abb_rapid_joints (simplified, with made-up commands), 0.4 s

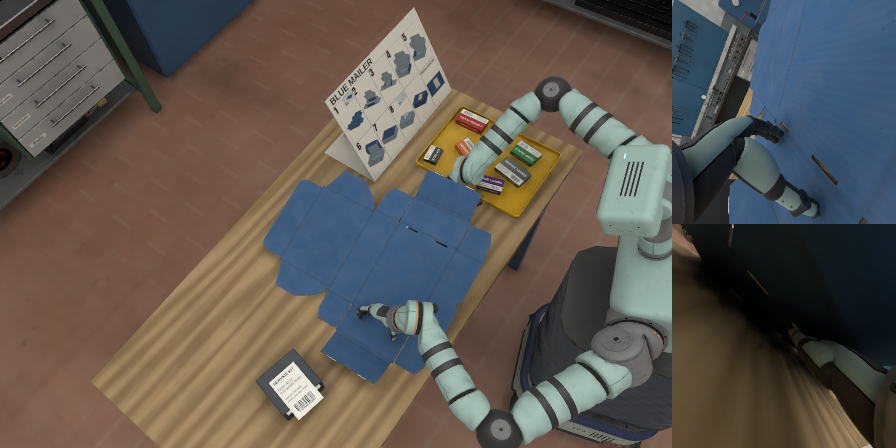R joints 105 60 -106 97 113 10 -21, 640 -57 -7, 29 40 -87, 52 70 50, 25, tips 47 87 62, 22 121 81, 4 128 86. L joints 79 72 -57 99 77 -72 48, 658 272 12, 10 22 -97, -93 36 -2, 81, tips 12 11 102, 18 -90 103, 3 -90 105. Torso joints 107. Base. Camera 462 708 1423, 25 -42 -87, -93 -34 -10
T_ROB_R: MoveAbsJ [105.5,60.3,-105.7,97.4,112.7,9.9,-21.1], v10, fine, tool0;
T_ROB_R: g_MoveTo 24.8;
T_ROB_R: Set_thumb [47.0,87.1,62.4];
T_ROB_R: Set_index [22.2,120.8,81.2];
T_ROB_R: Set_middle [3.8,128.1,86.3];
T_ROB_L: MoveAbsJ [79.1,71.5,-56.8,99.4,76.8,-71.6,47.7], v10, fine, tool0;
T_ROB_L: g_MoveTo 80.6;
T_ROB_L: Set_thumb [12.3,11.0,102.5];
T_ROB_L: Set_index [18.1,-90.1,103.5];
T_ROB_L: Set_middle [3.4,-89.9,104.7];
Set_torso [106.5];
Set_base [0.0,0.0,0.0];

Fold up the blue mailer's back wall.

T_ROB_R: MoveAbsJ [84.0,52.0,-70.7,80.8,110.3,-13.3,-24.6], v400, fine, tool0;
T_ROB_R: g_MoveTo 25.5;
T_ROB_R: Set_thumb [47.2,87.0,62.4];
T_ROB_R: Set_index [22.3,120.1,81.6];
T_ROB_R: Set_middle [3.9,130.3,84.2];
T_ROB_L: MoveAbsJ [79.0,71.8,-56.7,99.7,76.7,-71.4,47.7], v10, fine, tool0;
T_ROB_L: g_MoveTo 60.4;
T_ROB_L: Set_thumb [13.5,-13.6,106.0];
T_ROB_L: Set_index [17.2,-75.2,107.0];
T_ROB_L: Set_middle [3.4,-81.0,105.7];
Set_torso [105.2];
